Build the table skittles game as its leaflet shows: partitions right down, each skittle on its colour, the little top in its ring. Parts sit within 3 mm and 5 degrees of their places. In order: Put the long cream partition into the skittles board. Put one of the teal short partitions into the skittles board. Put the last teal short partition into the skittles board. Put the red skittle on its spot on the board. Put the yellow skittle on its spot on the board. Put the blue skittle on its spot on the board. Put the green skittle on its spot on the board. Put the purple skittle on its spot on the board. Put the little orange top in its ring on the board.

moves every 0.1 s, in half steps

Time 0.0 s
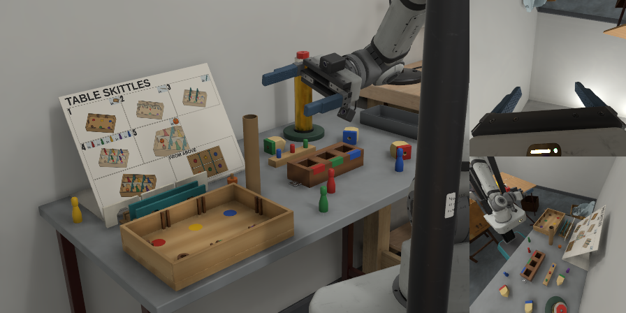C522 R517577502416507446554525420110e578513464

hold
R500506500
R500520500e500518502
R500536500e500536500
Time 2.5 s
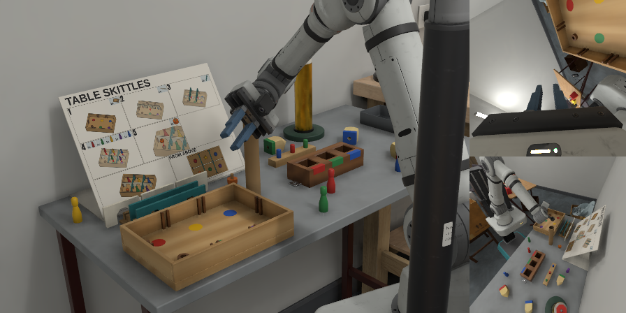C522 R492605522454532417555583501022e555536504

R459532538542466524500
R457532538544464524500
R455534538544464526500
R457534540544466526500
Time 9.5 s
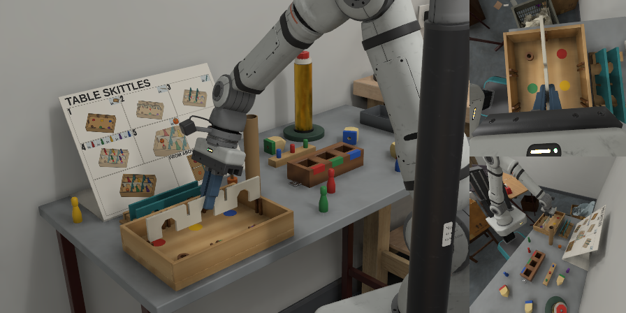C522 R478641522471593477438500578006e550530486

R500536500
R500542500
R500536500
R502526500
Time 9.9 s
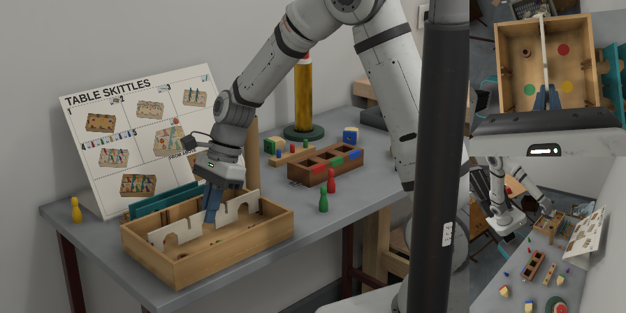C522 R478648522471593477438500578006e547532489

R500512500
R500504500
hold
hold
hold
R500500500
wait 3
R500500500500500500516
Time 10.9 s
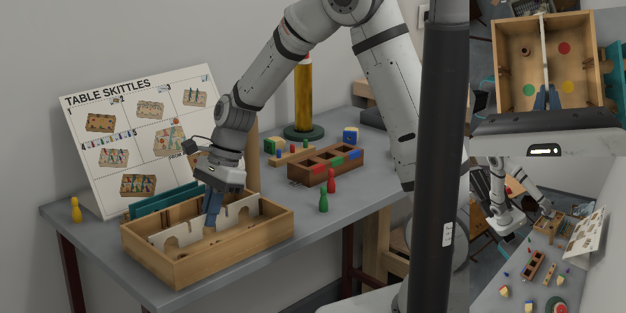C522 R478650522471593477438500578006e546532490

hold
hold
hold
hold
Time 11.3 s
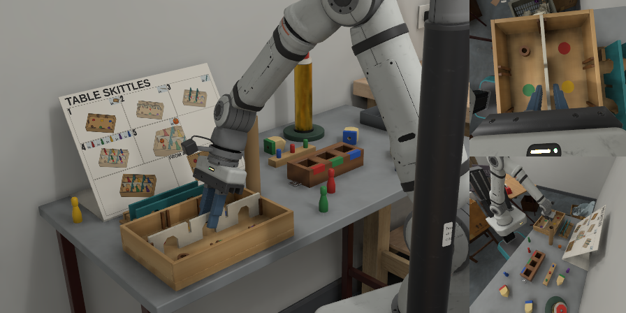C522 R478650522471593477438500578022e546532490

hold
R500492500
R500476500
R498460502
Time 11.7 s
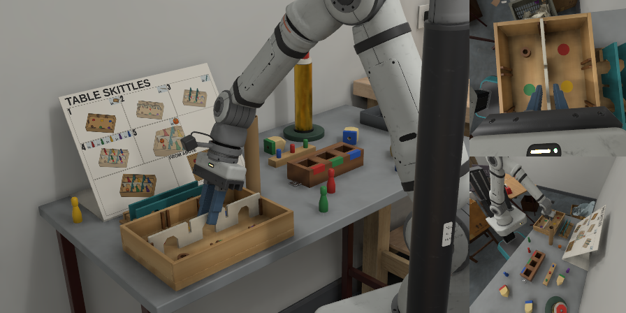C522 R478648522471593477438500578022e547532489

R495450510
R486452527
R471464555
R458480576
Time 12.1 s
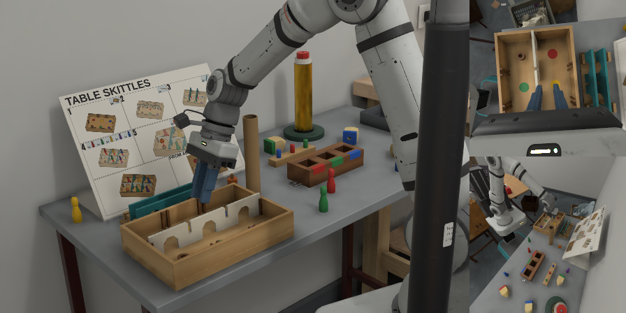C522 R475639528471593477438500578022e548532489

R451492588
R451498588
R455502586500500502500
R460506574
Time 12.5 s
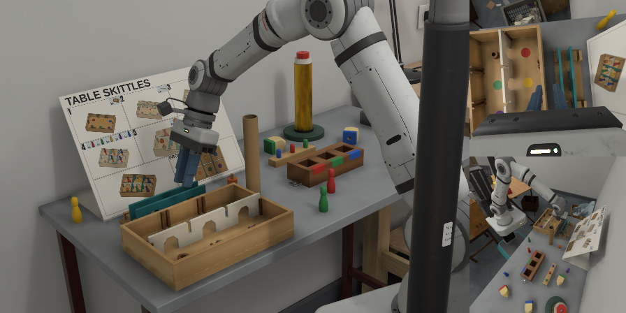C522 R464638549471593477438500578022e539540501

R470512553
R483514532
R493514515
R498510504
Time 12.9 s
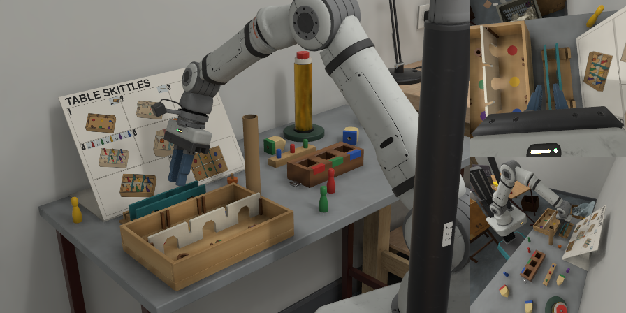C522 R461641555471593477438500578022e535545507

R500506498
hold
hold
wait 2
R500514502
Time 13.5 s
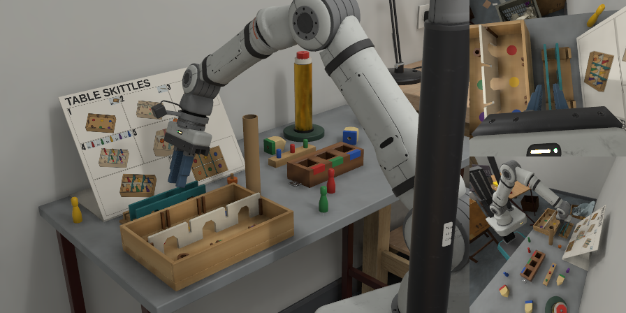C522 R461642554470593477438500578022e535545507

R500530502
R500546502498500498500
R502548500
R500542502
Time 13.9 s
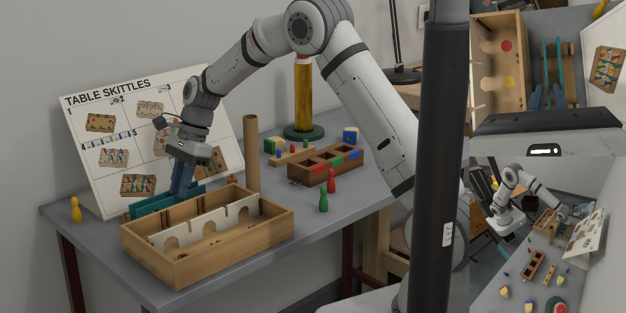C522 R461650555471593476438501578022e533548510

R500530500
R500516500
hold
hold
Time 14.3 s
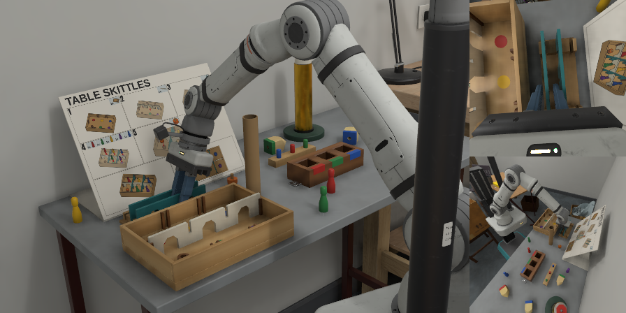C522 R461654555471593476438501578022e532550511

R500500500502500500478
R500500500
R500498498500500500500
hold
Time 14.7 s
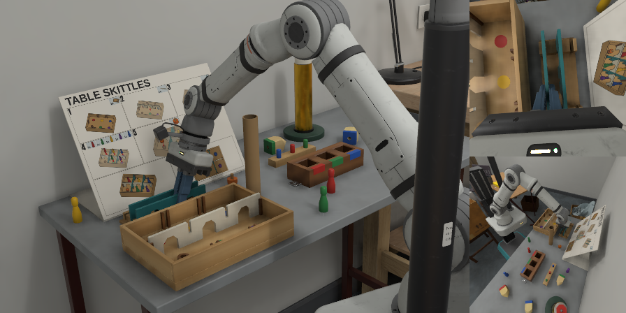C522 R461654555471593477438500578006e532550511

hold
hold
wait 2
R500480500
R500458500
